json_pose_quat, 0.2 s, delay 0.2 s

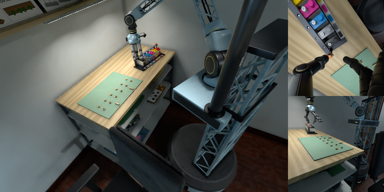R 753 76 976, -1 1 -100, -90 43 1, 44, tips 0 -34 176, 30 124 157, 0 32 178, -30 125 157. Base. Camera -237 684 1606, 60 -38 -70, -61 -79 -9
{"arm": {"position": [0.753, 0.076, 0.976], "rotation": [0.003, 0.535, -0.845, -0.006], "gripper": 0.044, "thumb": [0.000, -0.034, 0.176], "index": [0.030, 0.124, 0.157], "middle": [0.000, 0.032, 0.178], "ring": [-0.030, 0.125, 0.157]}, "base": [0.000, 0.000, 0.000]}

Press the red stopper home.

{"arm": {"position": [0.676, 0.068, 1.010], "rotation": [0.002, 0.534, -0.845, -0.003], "gripper": 0.078, "thumb": [0.000, -0.054, 0.176], "index": [0.030, 0.124, 0.158], "middle": [0.000, 0.052, 0.178]}}
